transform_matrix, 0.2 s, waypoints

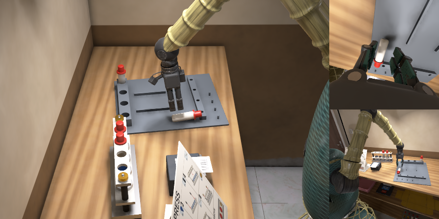R 694 -199 97, -12 -6 -99, 43 -90 1, 44. Base. Camera 200 1129 1088, 31 -75 -59, -93 -37 -2
matrix: 0.894 0.432 -0.116 0.694 0.428 -0.902 -0.063 -0.199 -0.132 0.007 -0.991 0.097; gripper: 0.044
base: 0.000 0.000 0.000

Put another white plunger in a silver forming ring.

matrix: 0.902 0.431 0.032 0.688 0.431 -0.902 0.014 -0.202 0.035 0.001 -0.999 0.098
